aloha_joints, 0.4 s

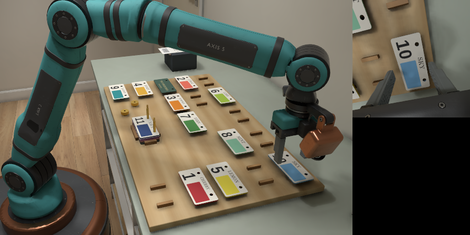R joints 13 23 78 0 79 54, 863 -183 63, 0 1 -100, 92 40 0, 62. Camera 665 -916 565, -9 87 -49, 99 11 0
[0.226, 0.399, 1.360, 0.006, 1.382, 0.936, 0.56]

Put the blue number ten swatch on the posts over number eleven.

[0.224, 0.402, 1.374, 0.006, 1.365, 0.938, 0.56]
